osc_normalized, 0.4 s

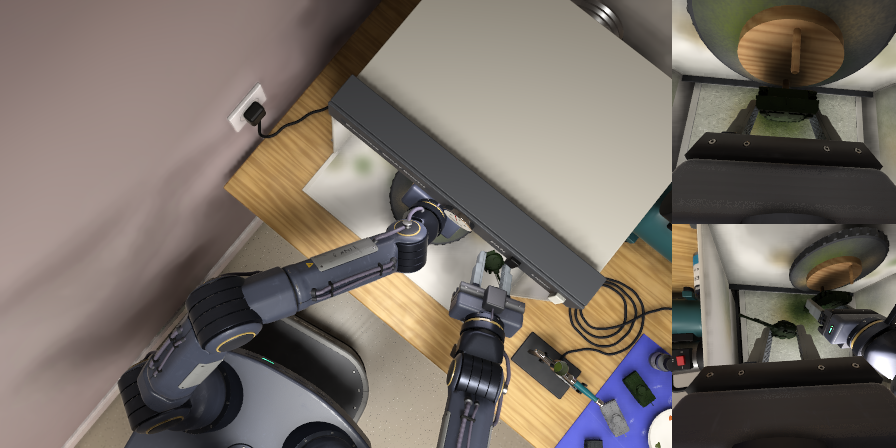R 570 -211 161, 84 15 -53, -17 98 0, 35. L 682 -88 86, 75 -13 -65, 17 98 0, 72. Camera 423 17 1190, 7 4 -100, 49 -87 0

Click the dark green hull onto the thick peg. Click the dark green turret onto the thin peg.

[0.004, 0.025, -0.011, 0.006, 0.025, -0.022, 0.54, -0.186, 0.044, 0.185, -0.012, -0.036, -0.052, -0.32]
